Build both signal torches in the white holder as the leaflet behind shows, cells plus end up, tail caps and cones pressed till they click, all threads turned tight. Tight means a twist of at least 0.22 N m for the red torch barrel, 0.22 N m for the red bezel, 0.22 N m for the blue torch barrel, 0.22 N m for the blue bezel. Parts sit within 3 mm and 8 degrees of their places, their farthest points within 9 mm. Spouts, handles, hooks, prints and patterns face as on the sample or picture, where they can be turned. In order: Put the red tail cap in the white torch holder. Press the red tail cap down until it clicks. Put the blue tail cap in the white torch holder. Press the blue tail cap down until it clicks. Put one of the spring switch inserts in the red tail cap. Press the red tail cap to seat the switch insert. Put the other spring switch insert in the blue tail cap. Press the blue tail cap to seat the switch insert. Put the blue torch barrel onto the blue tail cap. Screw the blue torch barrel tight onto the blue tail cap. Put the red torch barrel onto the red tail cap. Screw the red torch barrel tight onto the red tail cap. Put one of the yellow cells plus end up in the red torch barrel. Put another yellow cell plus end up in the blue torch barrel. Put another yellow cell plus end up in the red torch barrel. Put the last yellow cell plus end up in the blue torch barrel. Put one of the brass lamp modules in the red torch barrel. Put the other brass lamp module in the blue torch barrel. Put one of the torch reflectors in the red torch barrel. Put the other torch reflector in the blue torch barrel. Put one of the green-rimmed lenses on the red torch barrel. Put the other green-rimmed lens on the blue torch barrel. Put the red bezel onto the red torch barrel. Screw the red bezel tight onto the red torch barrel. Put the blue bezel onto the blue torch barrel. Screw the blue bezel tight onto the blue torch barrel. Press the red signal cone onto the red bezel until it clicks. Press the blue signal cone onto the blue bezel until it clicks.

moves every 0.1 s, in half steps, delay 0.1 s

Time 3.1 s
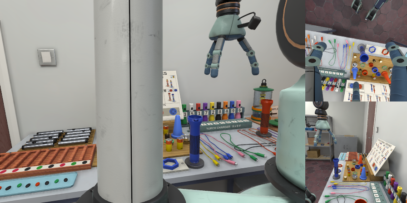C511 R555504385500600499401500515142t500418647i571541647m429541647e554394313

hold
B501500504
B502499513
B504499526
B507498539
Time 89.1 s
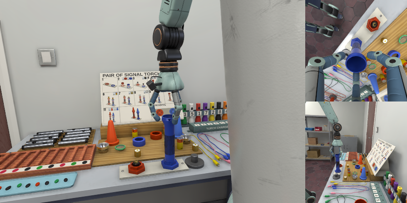C511 R515540395501600499463501593059t500463646i532519647m468519647e536406352

R505456503
R512458507
R537464521500496500500
R561474535500492500500
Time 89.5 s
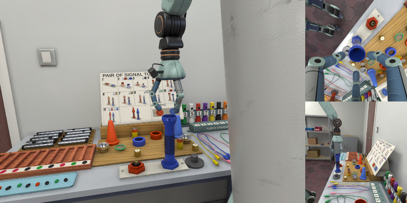C511 R517531396501600500462501593058t500463646i532519647m468519647e539402346

R579480545500488500500
R588486548500486500500
R591490552500484500500
R593492553499482498500
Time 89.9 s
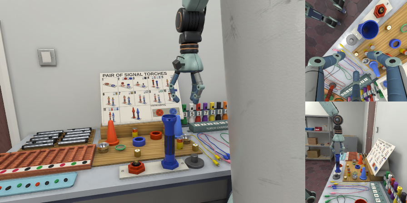C511 R534527406500600499453500589058t500463646i532519647m468519647e545401347

R591496552501480498500
R590498550501478498500
R592498549499478498500
R590500550500478500500
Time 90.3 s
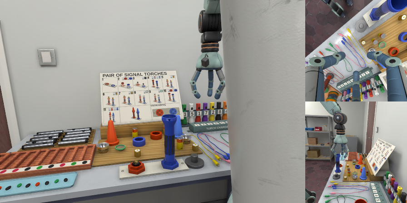C511 R554526417500600499440500580058t500463646i532519647m468519647e551404353

R591500552502476499500
R593500551501476498500
R593502551501476498500
R589504550502476499500
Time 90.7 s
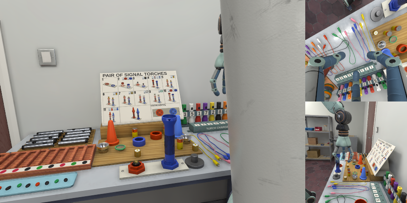C511 R575526428500600499427500568058t500463646i532519647m468519647e559408362

R589506550502476499500
R591506552501478498500
R593506551499478498500
R590508550500478500500
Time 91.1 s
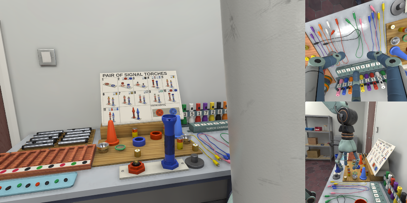C511 R595527440499600499416500554058t500463646i532519647m468519647e568416371

R589510550502480499500
R589510550501480498500
R589512550501482498500
R589516550502484499500
